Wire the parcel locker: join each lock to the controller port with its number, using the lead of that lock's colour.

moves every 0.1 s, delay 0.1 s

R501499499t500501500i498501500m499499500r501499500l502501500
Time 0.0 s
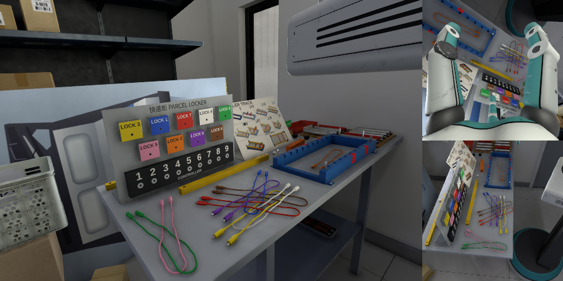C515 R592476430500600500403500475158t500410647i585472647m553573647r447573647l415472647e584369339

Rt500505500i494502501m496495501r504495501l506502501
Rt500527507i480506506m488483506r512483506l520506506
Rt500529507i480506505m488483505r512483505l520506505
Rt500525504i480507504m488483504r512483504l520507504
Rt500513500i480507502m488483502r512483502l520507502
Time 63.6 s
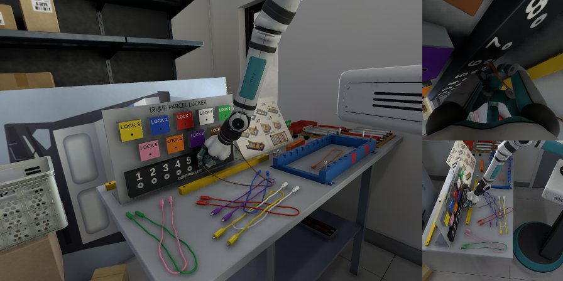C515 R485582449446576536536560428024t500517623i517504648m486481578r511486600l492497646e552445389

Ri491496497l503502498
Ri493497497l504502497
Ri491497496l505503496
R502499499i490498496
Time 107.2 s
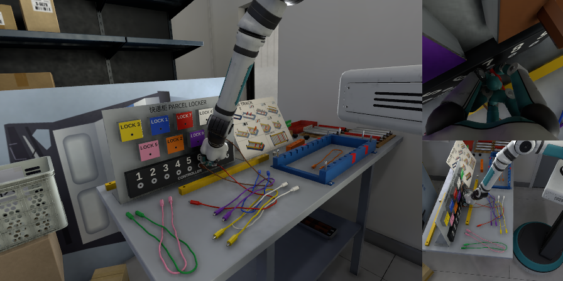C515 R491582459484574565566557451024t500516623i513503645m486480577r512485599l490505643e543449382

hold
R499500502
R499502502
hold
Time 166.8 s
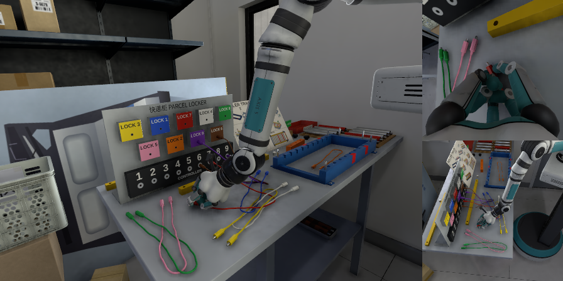C515 R477595403435567536558574467024t500516622i511498646m485480576r512485598l488497646e552457371

Rt500511482
hold
hold
R500489501502501500500
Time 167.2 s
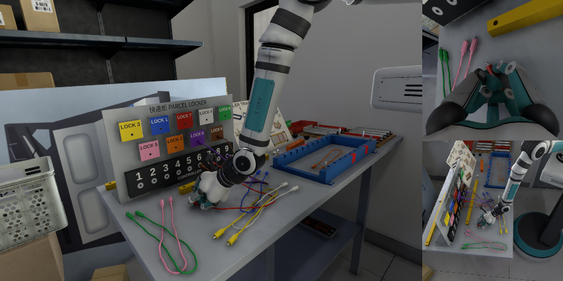C515 R477595403435567536559574467024t500516622i511498646m485480576r512485598l488497646e552457371

R498475502503502499500
R496462503504504498500
R498457505505505496500
R501456505504506495500
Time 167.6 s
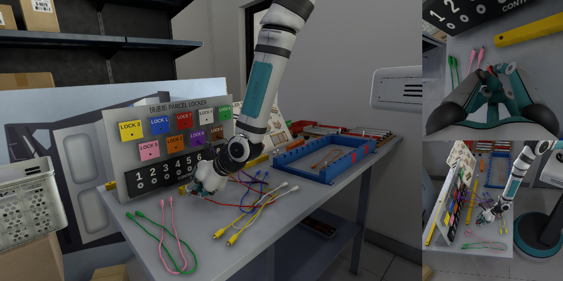C515 R476583405438567542559574469024t500516622i511499646m485480576r512485598l488499646e553449369

R503456507503507494500
R506458512502509494500
R509460516500510494500
R511462520497510495500
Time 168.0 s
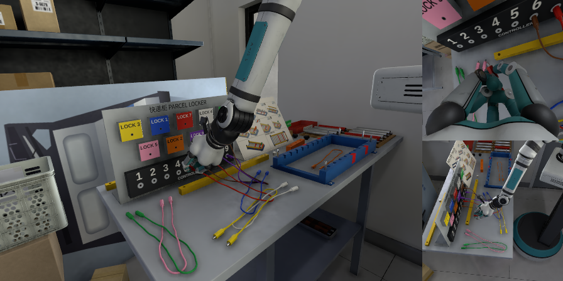C515 R478565410450570551561571464024t500516622i511499646m485480576r512485598l488499646e558434366

R512463523495510496500
R512463523494509498500
R512462521494508499500
R512463520494508501500
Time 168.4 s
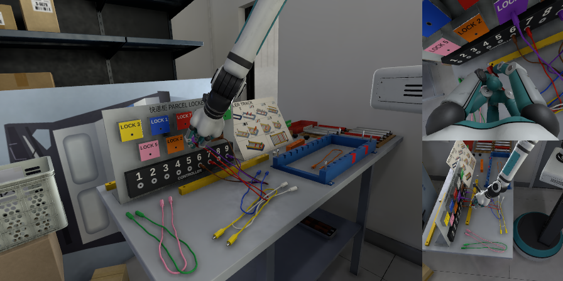C515 R482549420460576552559564451024t500516623i511499646m485480576r512485598l488499646e567422368

R509465519494507502500
R500476523495505503500
R491488527496504504500
R487498526498504503500
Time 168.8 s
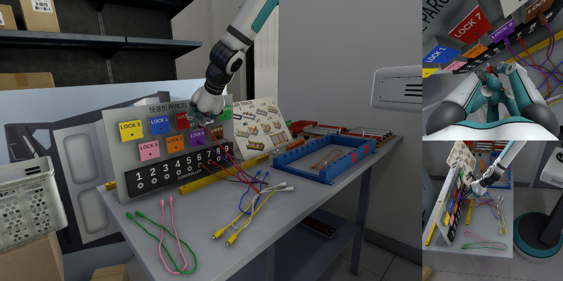C515 R483536429462579549552562440024t500516622i511499646m485480576r512485598l488499646e574414372

R487502521
R493501512
hold
hold
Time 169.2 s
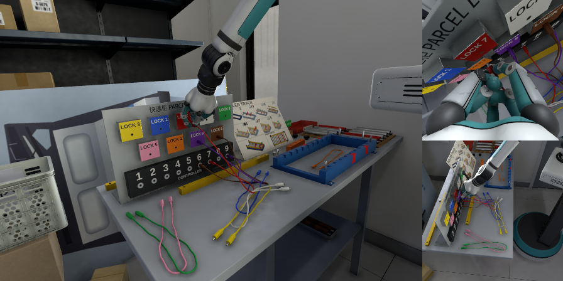C515 R478537437462579549549562438024t500516623i511499646m485480576r512485598l488499646e572419376

hold
hold
R498500504499500500500
R495501508498500499500
